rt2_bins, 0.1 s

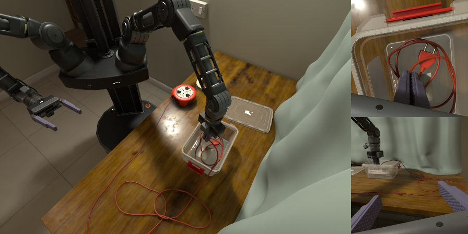R 410 -127 158, 57 81 -12, 81 -54 23, 110. L 529 468 48, -1 -1 -100, 90 44 -1, 4. Camera 895 267 742, -59 9 -80, 15 99 0

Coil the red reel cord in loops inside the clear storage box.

0 128 128 128 128 128 128 0 130 130 128 129 129 128 153
